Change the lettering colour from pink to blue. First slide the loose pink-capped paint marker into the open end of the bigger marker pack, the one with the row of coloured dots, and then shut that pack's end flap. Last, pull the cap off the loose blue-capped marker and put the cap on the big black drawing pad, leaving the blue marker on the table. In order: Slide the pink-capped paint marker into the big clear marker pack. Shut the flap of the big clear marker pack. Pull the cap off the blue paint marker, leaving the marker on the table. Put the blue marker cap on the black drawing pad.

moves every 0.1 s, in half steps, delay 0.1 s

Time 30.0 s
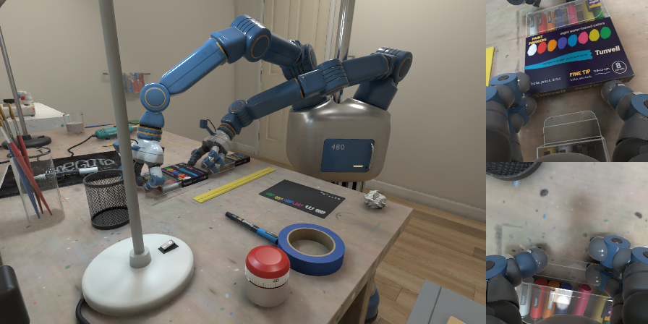C519 R438571407485595473412500548039t500469608i515529609m484531609e503480458 L469569446445560441435514575070t500547616i515455618m485454617e571507481

R537496469497448502500
R533500473501448502500
R530502480507446500500
R524506493513448499500
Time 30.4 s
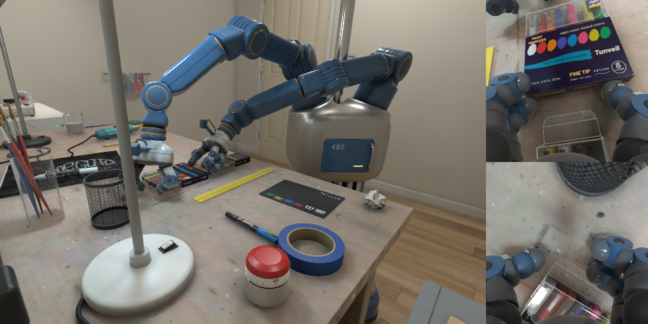C519 R445570401494595468401499515040t500468608i515530609m484531609e502481458 L469569446446560441435514575070t500547616i515455618m485454617e571507481

R517510502519452500500
R509512504514468501500
R505512504507488500500
R506506506
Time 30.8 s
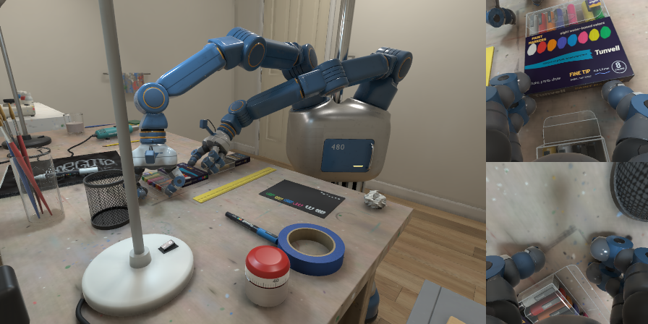C519 R449572400504598478402500481040t500468608i515530609m484531609e501489458 L469569446446560441435514575070t500547616i515455618m485454617e571507481

R509504507500500500500
R510502508
R508500509m500499500
R507496508
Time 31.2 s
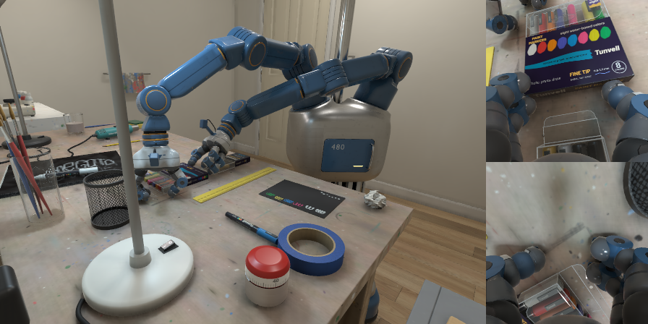C519 R451573402504598479402499480040t500468608i515530609m485531609e502487458 L469569446445560441435514575070t500547616i515455618m485454617e571507481

R503494505
R502490503 Lm501500500
R502490503
R502490503m498497499
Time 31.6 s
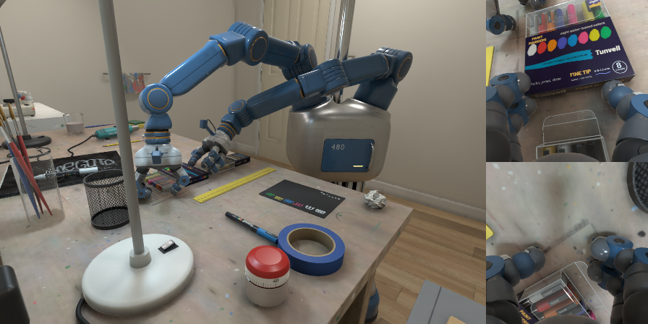C519 R451572402504598479402500480041t500468608i515530609m486532610e503484458 L469569446446560441435514575070t500547616i515455618m484454617e571507481

R502492503
R501496502m500499500
R500500500
R496504498m500501500
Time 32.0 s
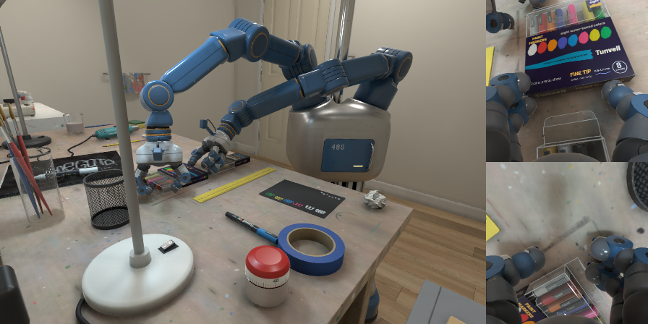C519 R452571403504598479402500480039t500468608i515530609m484530609e503482458 L469569446446560441435514575070t500547616i515455618m485454617e571507481

R494506494
hold
R499500498
hold
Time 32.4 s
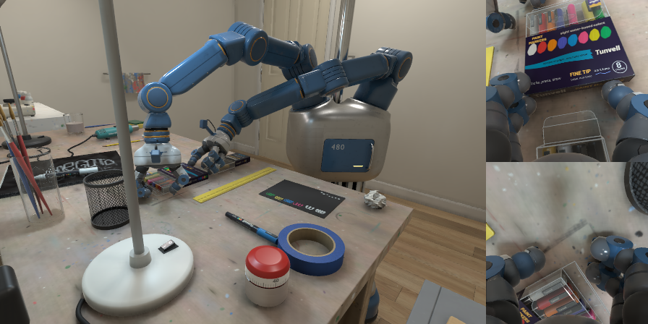C519 R451572402504598479402500480040t500468608i515530609m485531609e502484458 L469569446446560441435514575070t500547616i515455618m485454617e571507481

hold
R495500496497506499500
R490498492496516500500
R489498490489534502500
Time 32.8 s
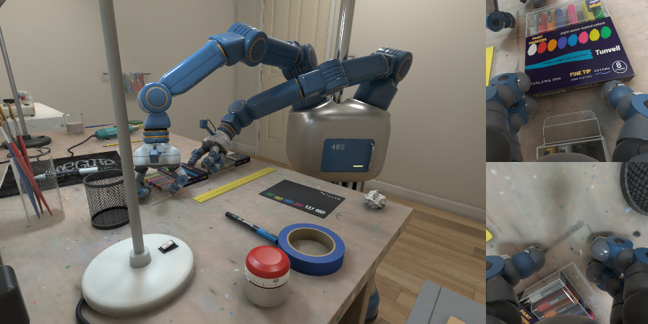C519 R450572401503597478401500484040t500468608i515530609m485531609e502485458 L469569446446560441435514575070t500547616i515455618m485454617e571507481

R489498490483548503500
R490496492483552503500e518472492
R489496493483552503500e520476491
R489498490481552504500
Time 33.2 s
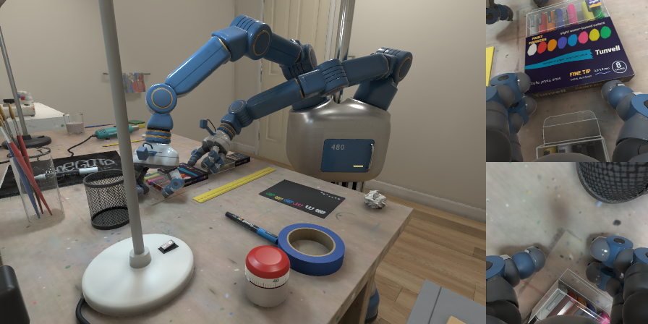C519 R448572399492594468402498519040t500468608i515530609m485531609e504481457 L469569446446560441435514575070t500547616i515455618m485454617e571507481

R490498492483550503500
R496500498488538503500
R501502502492522502500
R506502506496510500500
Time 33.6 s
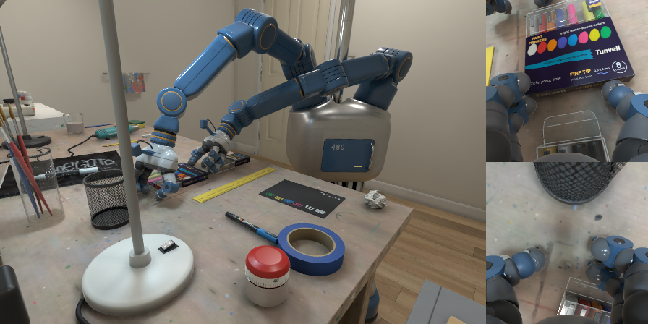C519 R446572398478590463414500551040t500468608i515530609m485531609e508476455 L469569446446560441435514575070t500547616i515455618m485454617e571507481

R507500508
R507496508
R506494506
R506494506
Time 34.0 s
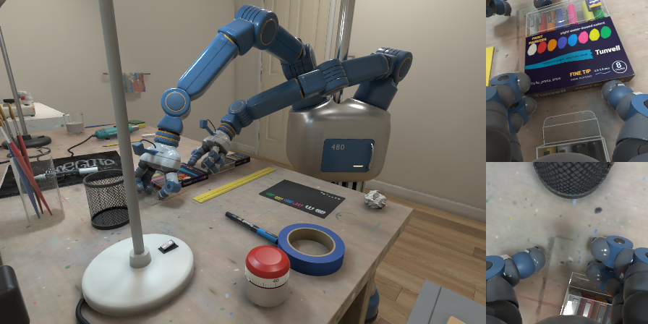C519 R448571400477590462414500552040t500468608i515530609m485531609e508474456 L469569446446560441435514575070t500547616i515455618m485454617e571507481

R506494506
R506494506
R506492506
R507494508m500499500
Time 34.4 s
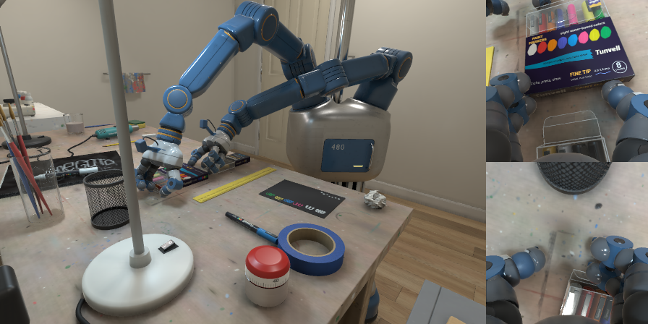C519 R449570401477590462414500552040t500468608i515530609m485531609e509471456 L469569446446560441435514575070t500547616i515455618m485454617e571507481

R507494508
R506494506
R503496505
R502498503
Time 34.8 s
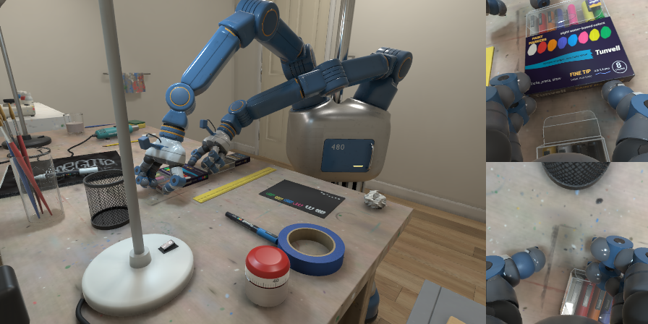C519 R450569402477590462414500552040t500468608i515530609m485530609e509469457 L469569446446560441435514575070t500547616i515455618m485454617e571507481

hold
Rm499500500
hold
Rm499501500
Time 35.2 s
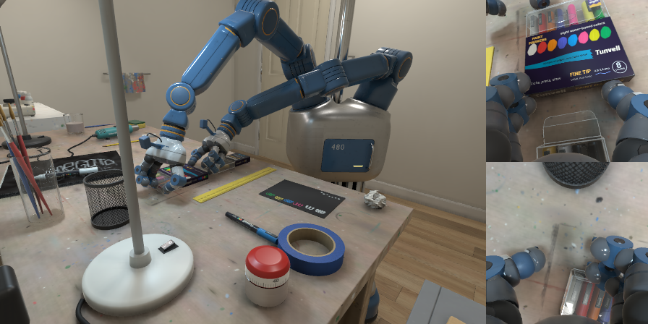C519 R450569402477590462414500552039t500468608i515530609m485530609e509468457 L469569446446560441435514575070t500547616i515455618m485454617e571507481

hold
hold
R497496499
R495494496
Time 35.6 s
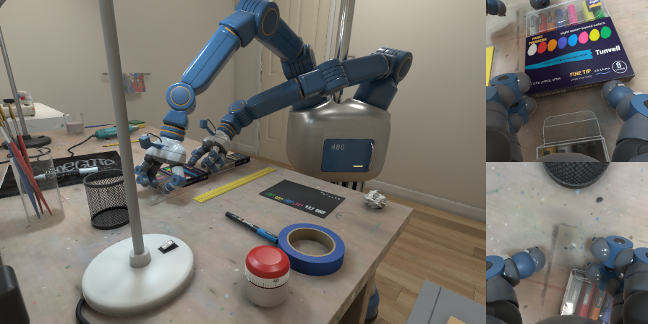C519 R450569402477590462414500552040t500468608i515530609m485530609e509468457 L469569446446560441435514575070t500547616i515455618m485454617e571507481

R489498490
R486504485
R488514488
R494518494
